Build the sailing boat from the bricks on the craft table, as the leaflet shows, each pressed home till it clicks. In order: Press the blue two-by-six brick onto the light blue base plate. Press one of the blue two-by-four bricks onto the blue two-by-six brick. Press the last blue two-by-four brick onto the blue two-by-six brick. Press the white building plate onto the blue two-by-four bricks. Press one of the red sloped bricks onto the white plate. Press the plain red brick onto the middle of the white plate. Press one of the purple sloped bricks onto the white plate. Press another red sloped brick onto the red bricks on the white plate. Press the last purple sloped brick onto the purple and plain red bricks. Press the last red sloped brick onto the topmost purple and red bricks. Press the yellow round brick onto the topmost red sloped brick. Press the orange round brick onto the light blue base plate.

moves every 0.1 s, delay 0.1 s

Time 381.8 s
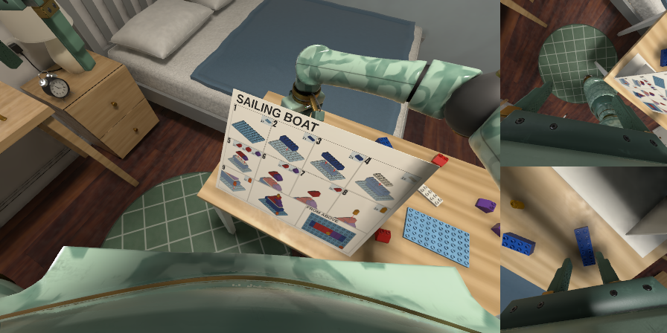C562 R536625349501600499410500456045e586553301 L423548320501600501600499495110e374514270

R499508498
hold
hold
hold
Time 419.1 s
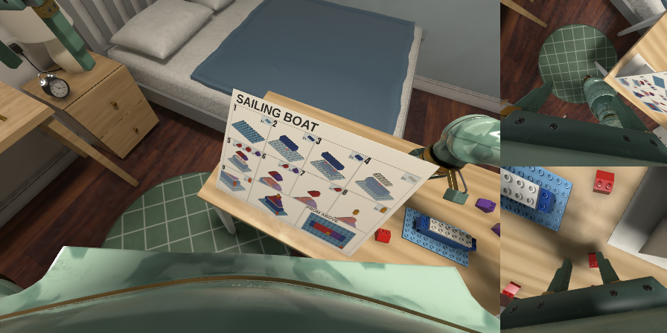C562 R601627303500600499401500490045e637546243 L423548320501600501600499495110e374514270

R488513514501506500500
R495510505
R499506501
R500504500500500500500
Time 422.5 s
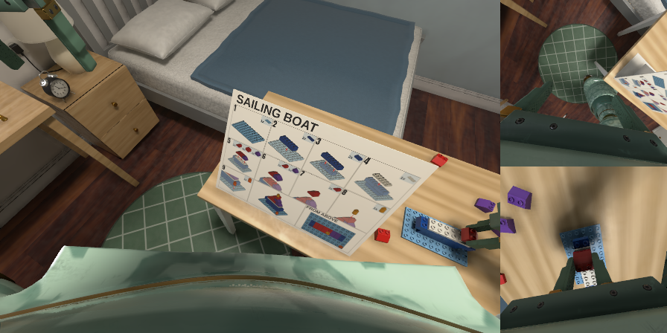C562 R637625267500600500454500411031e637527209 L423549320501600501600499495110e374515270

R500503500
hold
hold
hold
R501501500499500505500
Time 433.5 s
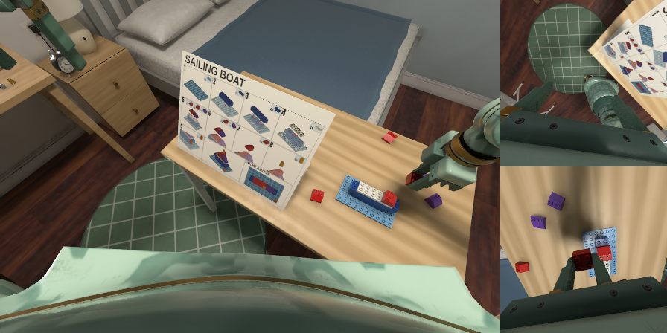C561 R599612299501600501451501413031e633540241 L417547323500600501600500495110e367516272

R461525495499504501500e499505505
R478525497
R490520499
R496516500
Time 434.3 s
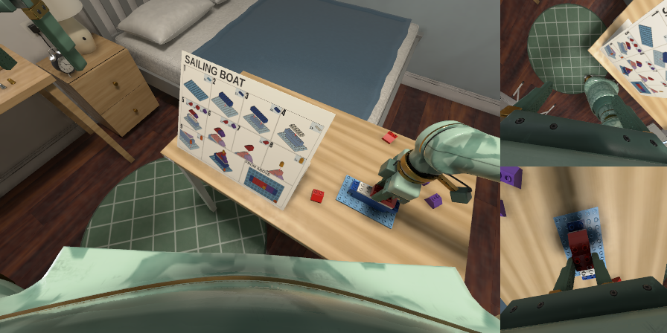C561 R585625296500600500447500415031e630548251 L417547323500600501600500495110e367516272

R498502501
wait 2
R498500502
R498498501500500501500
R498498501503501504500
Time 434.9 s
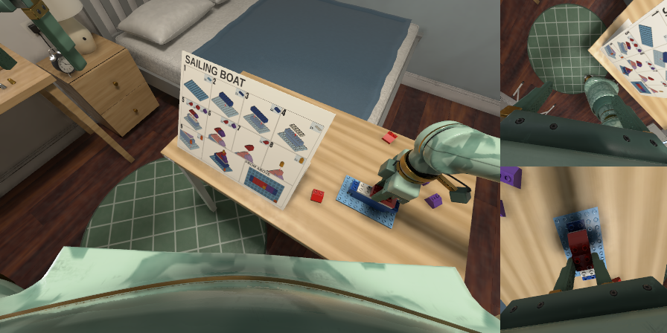C561 R585625296500600500447500415031e630548251 L417548323500600501600500495110e367516272

R498500501505501506500
R498502501503501504500
R499503501
hold
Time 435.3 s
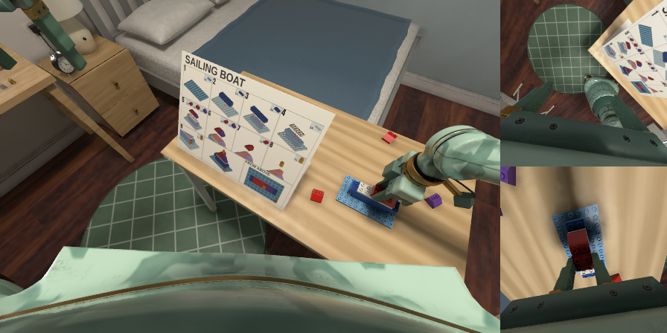C561 R585624296494600505446501416031e632546247 L417547323500600501600500495110e367516272

R498502501
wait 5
R498502502
hold
hold
R498505501
R498508501
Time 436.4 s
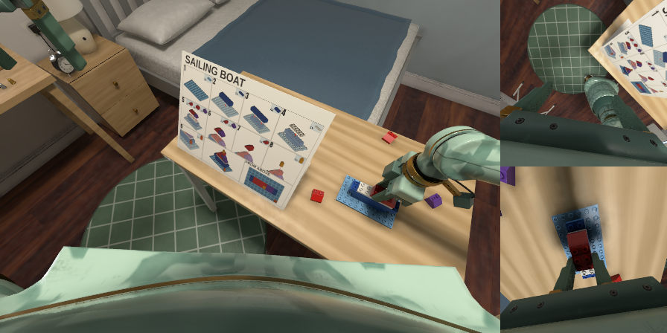C561 R585625296494600505446501416031e632546247 L417547323500600501600500495110e367516272

R498510501
R498510501
R498507501
R498504501
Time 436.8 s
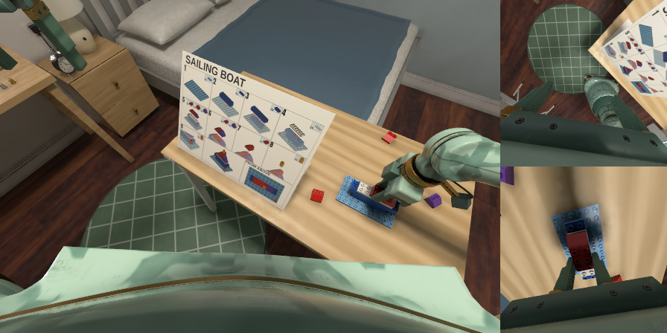C561 R586626297494600506446502416031e632547247 L417548323500600501600500495110e367516272

R498503501
hold
hold
hold
R498503501499500500511
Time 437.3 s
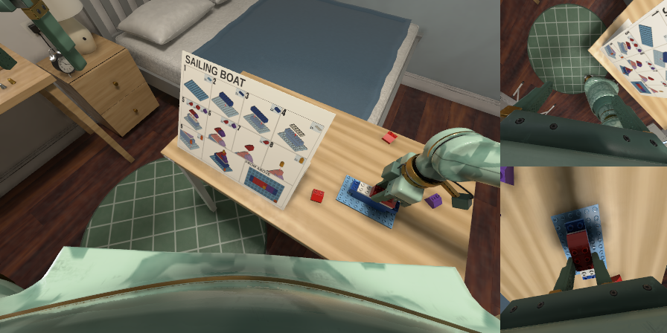C561 R585626296494600506446502416031e632547247 L417547323500600501600500495110e367516272

hold
hold
hold
R498499501
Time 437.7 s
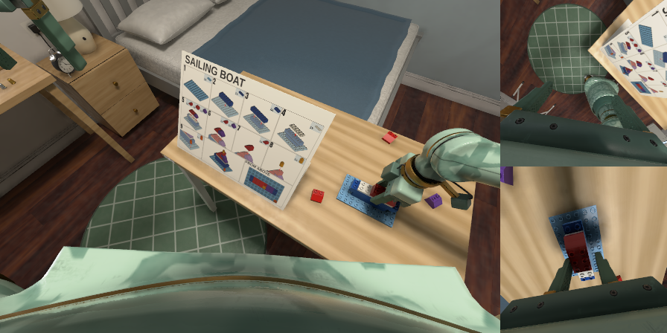C561 R585626296494600505446501416042e631547247 L417547323500600501600500495110e367516272

R498489502
R501479503
R513472507499503500500
R528471512498506500503
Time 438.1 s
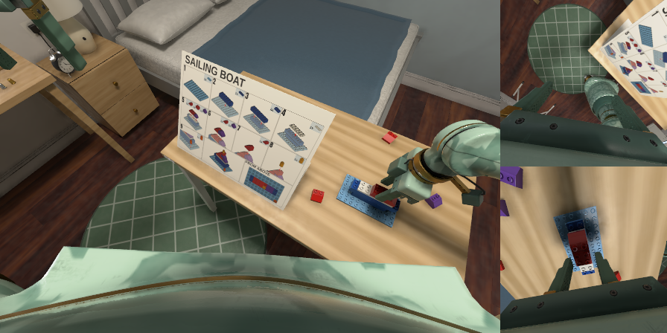C561 R587620297494600505445501416042e632545246 L417547323500600501600500495110e367516272

R545484517497509499500
R556500522497512498500
R560513523497513497500
R559522522498513497500
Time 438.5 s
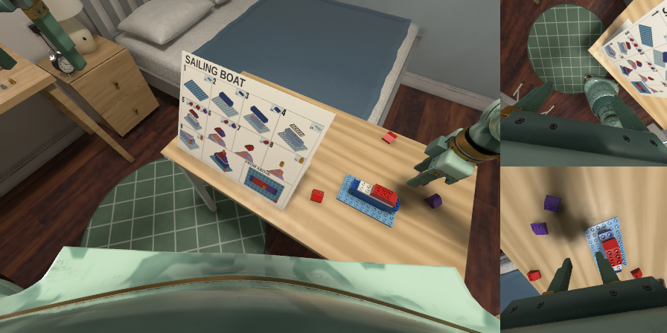C561 R608614305496600502433499426045e633540241 L417547323500600501600500495110e367516272

R554529520498511497500
R546532517498509497500
R529529512499505498500
R513522506
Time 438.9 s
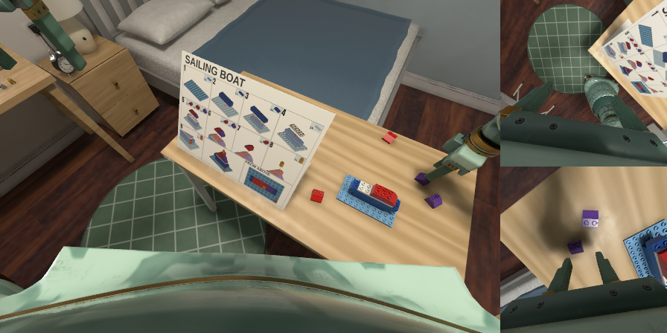C561 R630626312499600499423499436045e632544246 L417547323500600501600500495110e367516272

R503514503
R499509501
hold
hold
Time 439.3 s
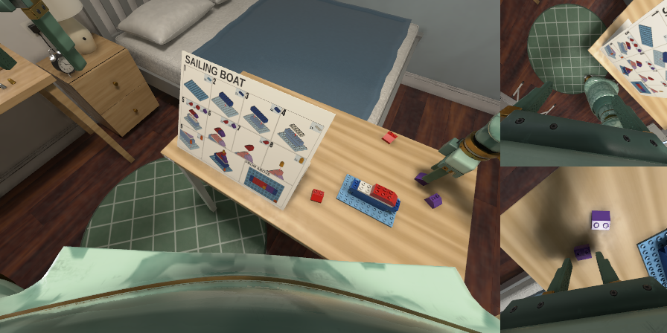C561 R633631313500600500423500437045e631547249 L417547323500600501600500495110e367516272

hold
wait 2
R499507501
R499513501
R499515501
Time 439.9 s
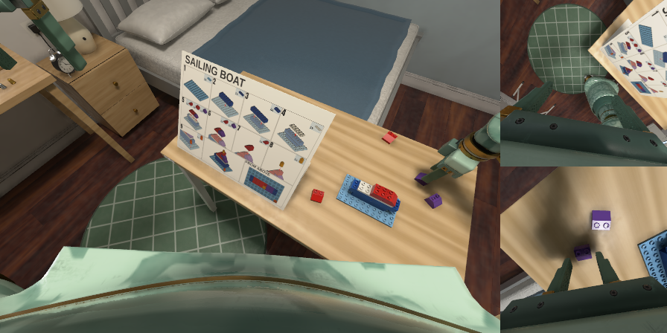C561 R633632313500600500423500437045e631548249 L417547323500600501600500495110e367516272

R498515501e500500499
R498511501
R498506501500500500460
R498503500500500500460
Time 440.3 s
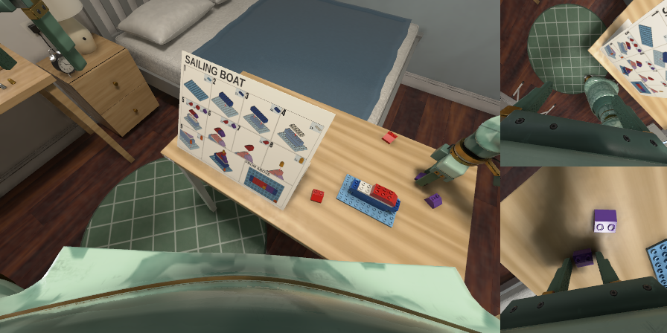C561 R633638313500600500423500437045e630549251 L417547323500600501600500495110e367516272

R498501501500500500469
hold
R497500501
R493493500
R487484498500499500500
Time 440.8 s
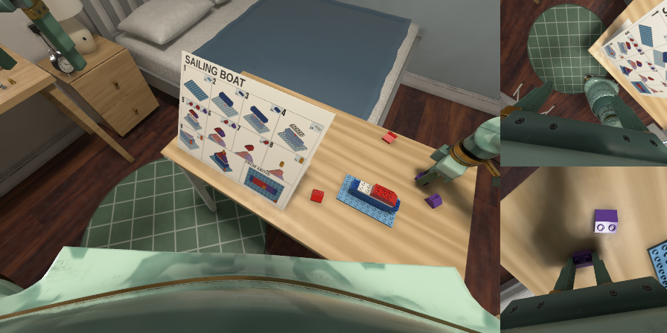C561 R633638313500600500423500437031e630549251 L417548323500600501600500495110e367516272

R472476495499497500500
R458470492499494500500
R449469490499492501500
R445471490499490501500
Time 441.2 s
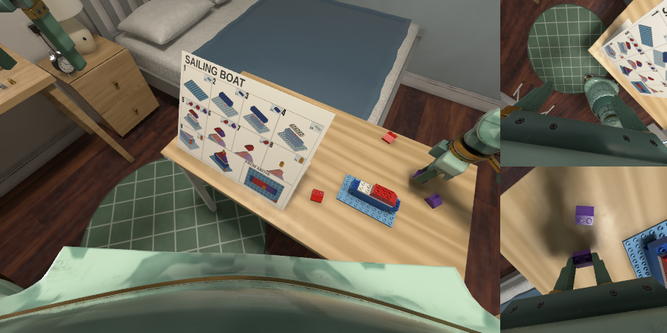C561 R622628311501600501426501433031e632545247 L417548323500600501600500495110e367516272

R443474489499489501500
R441477489499489501500
R439484489499489501500
R441493489498490501500
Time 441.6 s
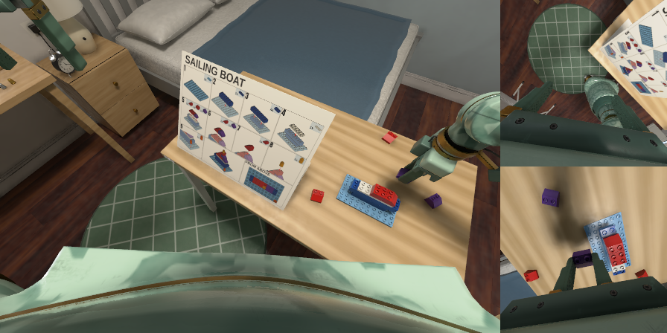C561 R599616305501600501437501422031e632544248 L417548323500600501600500495110e367516272

R454509492498493500500
R470523496499496500500
R484525498500498501500
R494519500500499501500
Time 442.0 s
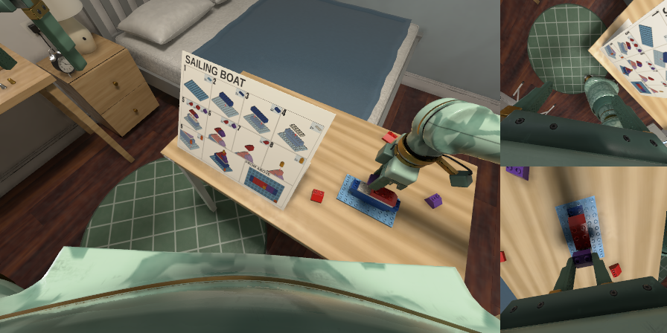C561 R580618301501600500446500416031e628550257 L417548323500600501600500495110e367516272

R498513501
R498510501
R498506501
R498503501
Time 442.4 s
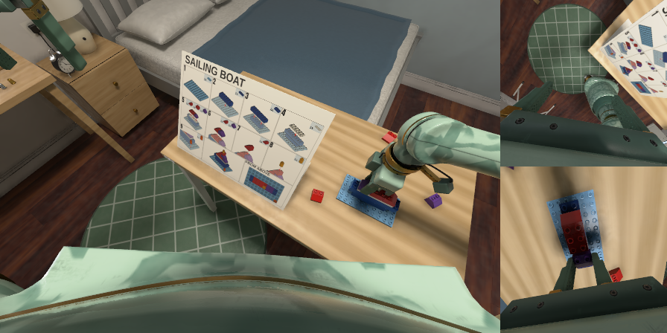C561 R579624301500600500447500415031e627552258 L417547323500600501600500495110e367516272

hold
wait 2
R498502502501501495500e505492491
R499500503502501491500
R500500503501500493500
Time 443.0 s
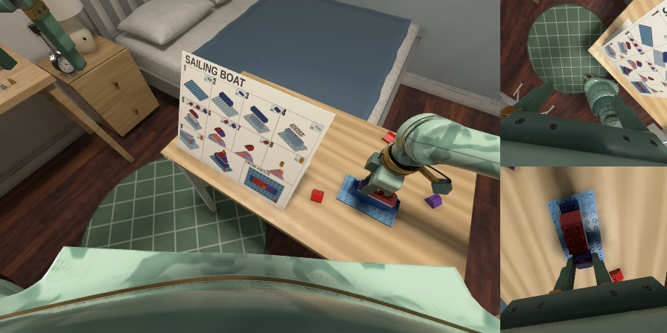C561 R579625301501600500447501416031e627552259 L417548323500600501600500495110e367516272

R500501502
R500502501500501500500
R500502502499501502500
R500502502498500505500
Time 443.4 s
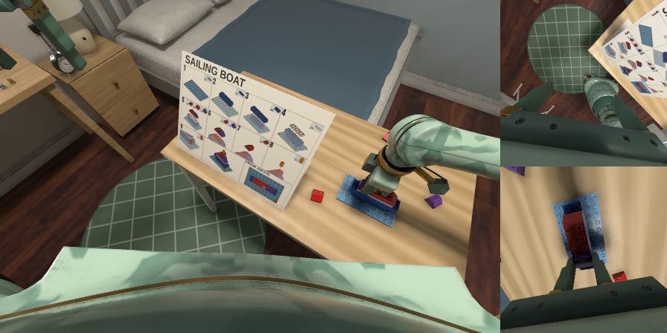C561 R579625301509600502446507416031e626553261 L417547323500600501600500495110e367516272

R500503502498500507500
R499505501499500506500
R498508501
R498510501
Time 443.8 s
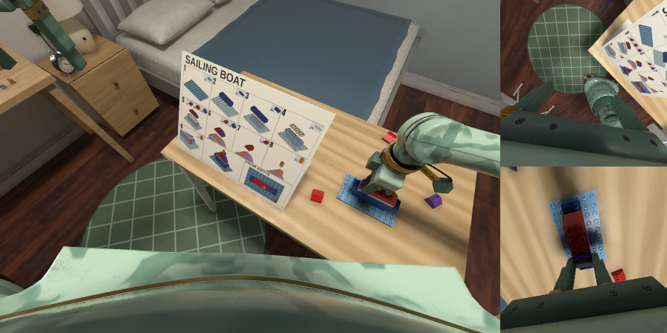C561 R580625302501600501446501416031e628551258 L417547323500600501600500495110e367516272

R498510501
R498507500
R498503500
hold
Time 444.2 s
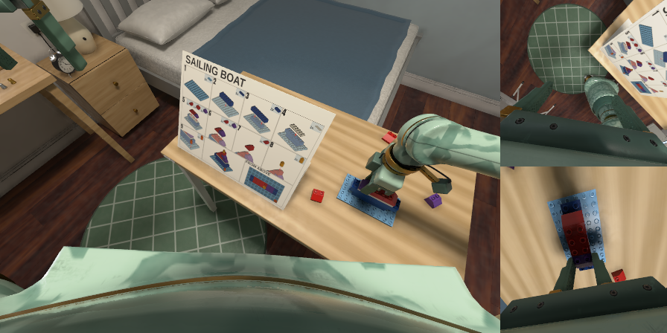C561 R580626302500600501446501416031e628552258 L417548323500600501600500495110e367516272

hold
hold
hold
R498502501499500500511
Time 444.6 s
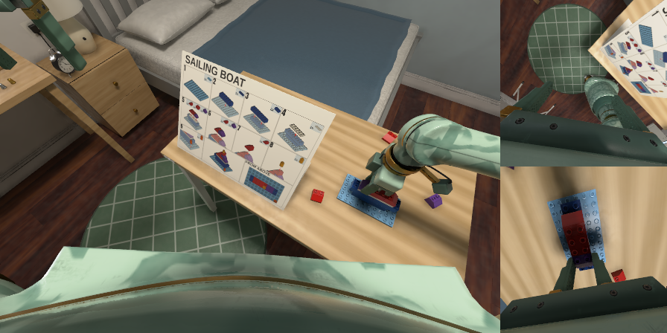C561 R580626301500600501446501416031e628552258 L417547323500600501600500495110e367516272

hold
hold
hold
R498500501
R498491502
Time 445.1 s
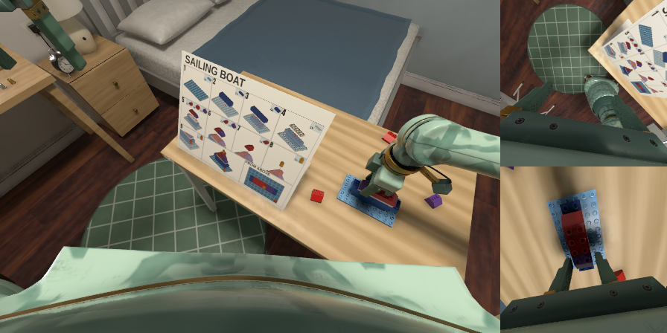C561 R580626301500600500446500416042e628552258 L417547323500600501600500495110e367516272

R500480505500502500500
R508474514500511500500
R517474524499521500503
R522484530499530500500
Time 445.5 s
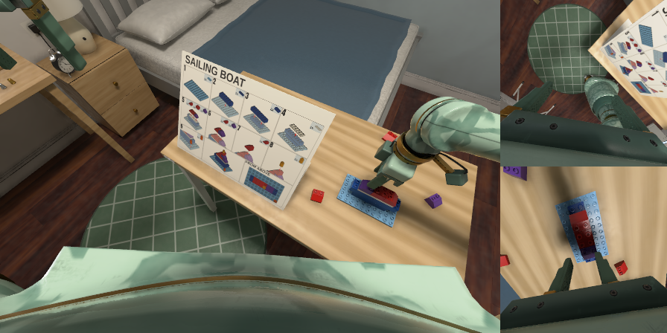C561 R583617305500600501437501423042e628549257 L417547323500600501600500495110e367516272

R523495533500536500500
R524502534500539500500
R524506533500539500500
R523509533500539499500
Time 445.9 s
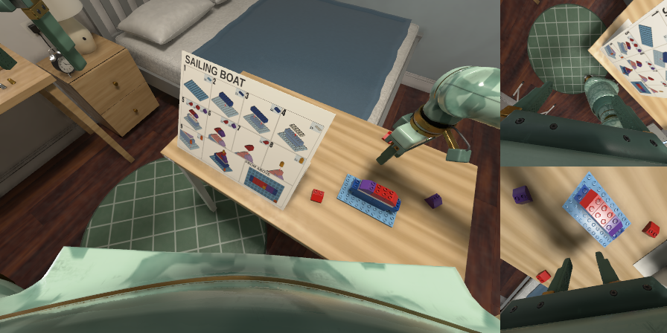C561 R594614319499600500406499467045e627547261 L417547323500600501600500495110e367516272

R523511533500539499500
R524513532500539499500
R524513532501538499500
R523514532501538499500
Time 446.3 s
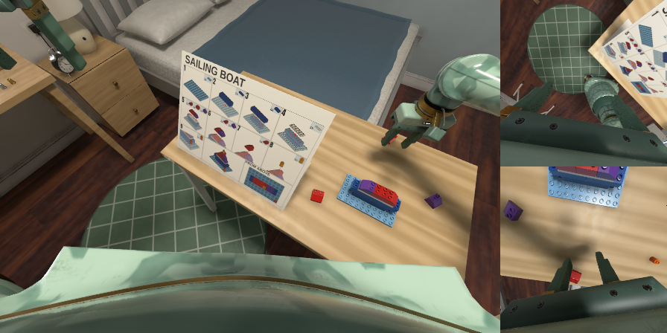C561 R605618333500600499403500526045e624549267 L417547323500600501600500495110e367516272

R523516532501538499500e492505513
R525520534500534499500e487506517
R525522535500528499500
R518520526501516499500
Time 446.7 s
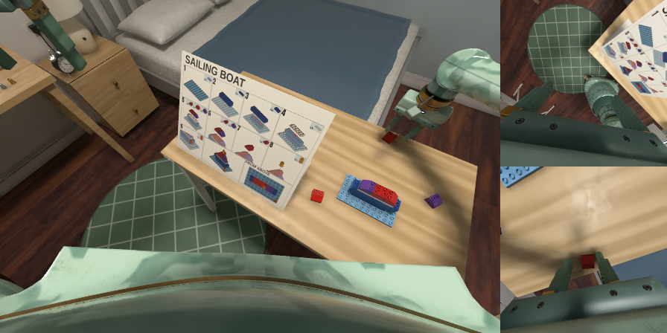C561 R614624345499600499426500568045e617552278 L417547323500600501600500495110e367516272

R511517515501506499500
R505512507
R501508503
R499505502
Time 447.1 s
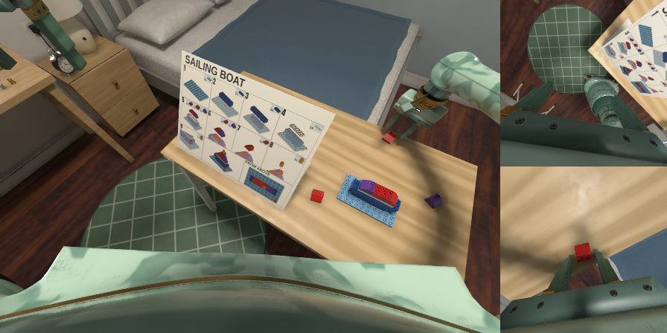C561 R620631352500600500438500578045e609556286 L417547323500600501600500495110e367516272

hold
hold
hold
R498507500500499500500
R497513500
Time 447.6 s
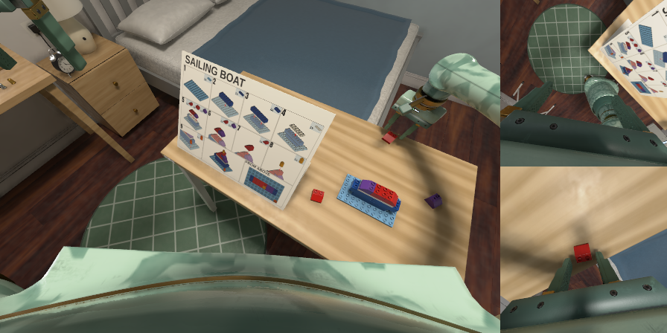C561 R620631352500600500438500578045e608556286 L417547323500600501600500495110e367516272

R497516500500499500500
R497515501
R498512500
R499507501500500500460
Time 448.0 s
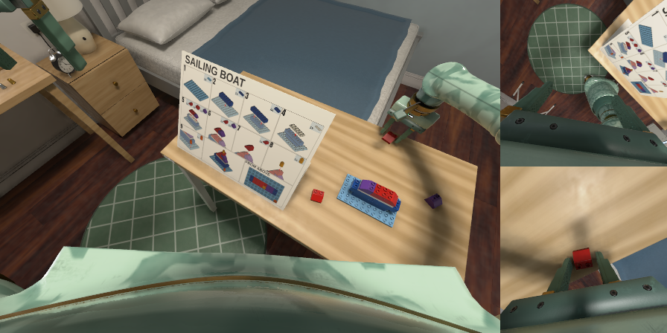C561 R619637352500600500437500577045e607559286 L417547323500600501600500495110e367516272

R499503501500500500460
R499502501500500500460
hold
R498500500
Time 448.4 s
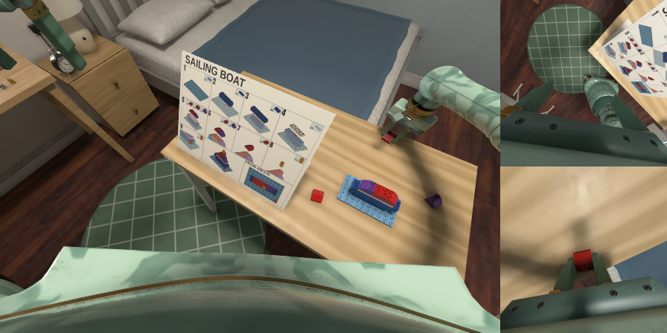C561 R620638352500600501437500577031e606560286 L417547323500600501600500495110e367516272

R496494496499499500500
R493487489499496500500
R487483477500486500500
R481482467500475501500
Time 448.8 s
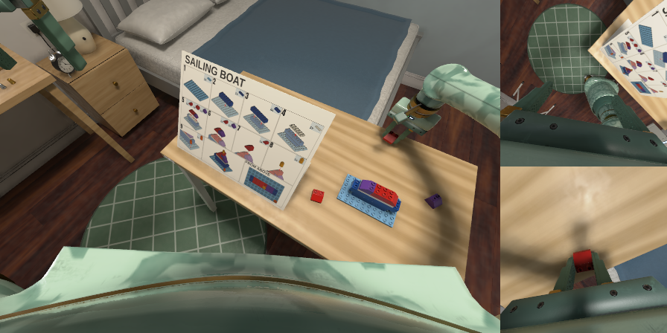C561 R618635350500600500435500576031e610558283 L417548323500600501600500495110e367516272

R480485465499467501500
R481488468498463501500
R482489470498462501500
R482489470499462501500
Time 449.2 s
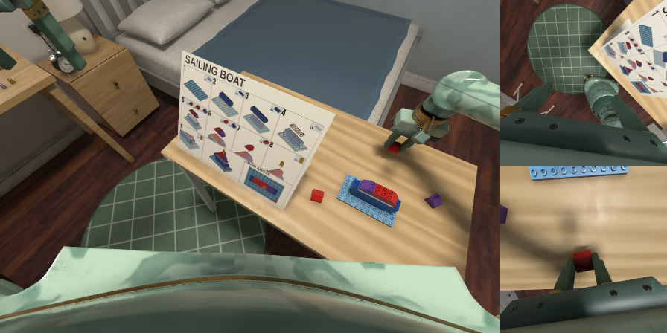C561 R611628335500600501408500539031e622553270 L417547323500600501600500495110e367516272

R482490470499462500500
R482491470499462500500
R482492470499462501500
R482492470498462501500
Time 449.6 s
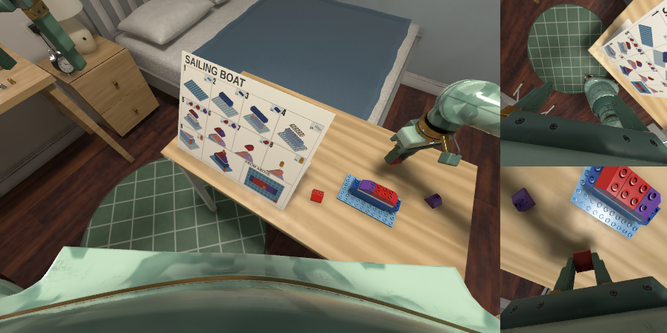C561 R603623320500600501403501476031e627550260 L417548323500600501600500495110e367516272

R482492470498462500500
R481492469499463500500
R479493466499467501500
R478495464499473501500
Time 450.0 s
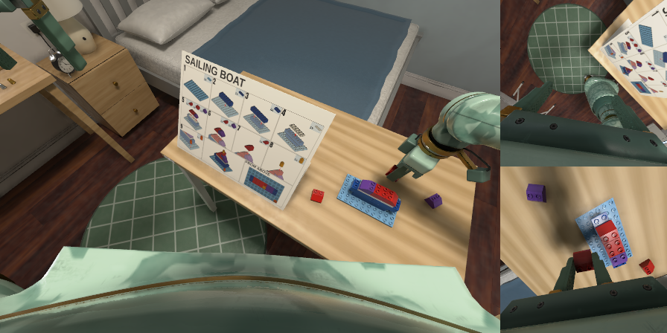C561 R596619306501600501430501428031e631547251 L417548323500600501600500495110e367516272

R482499473499484501500
R488504484
R493507493
R496508498499500500500
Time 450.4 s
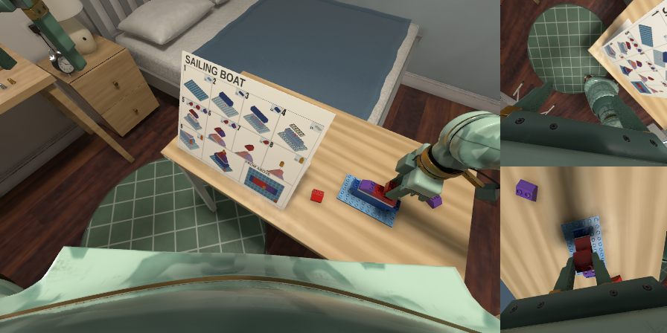C561 R590619295500600501446500416031e632544245 L417547323500600501600500495110e367516272

R497506500
hold
R498502502
hold
hold
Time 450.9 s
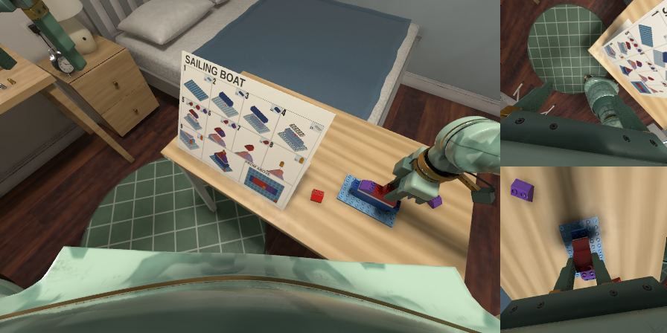C561 R590620295500600500446500416031e632545246 L417547323500600501600500495110e367516272

R498505502
R498508502
R498510501
R498510501
R498507501
